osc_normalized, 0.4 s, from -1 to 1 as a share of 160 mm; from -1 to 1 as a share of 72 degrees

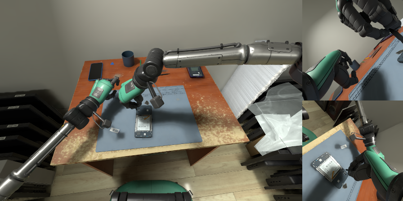R 435 64 846, 22 -13 -97, -17 97 -17, 0, tips 15 36 125, 21 47 122, 4 51 123, -9 33 67, -19 34 62. L 555 162 822, 74 -24 -63, -53 37 -76, 11, tips 17 -29 106, 18 -65 108, 7 -44 74, -10 -40 66, -21 -39 60. Base. Head 0 44. Camera 148 0 1258, 60 0 -80, 0 -100 0

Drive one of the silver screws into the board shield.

[-0.003, 0.009, -0.001, -0.001, 0.001, -0.162, 1.00, 0.000, 0.000, 0.000, 0.000, 0.000, 0.000, 0.000, 0.000, 0.000, 0.000, 0.000, 0.000, 0.000, 0.000, 0.000, 0.000, 0.000, 0.000, 0.000, 0.000, 0.000, 0.77, 0.000, 0.000, 0.000, 0.000, 0.000, 0.000, 0.000, 0.000, 0.000, 0.000, 0.000, 0.000, 0.000, 0.000, 0.000, 0.000, 0.000, 0.000, 0.000, 0.000]
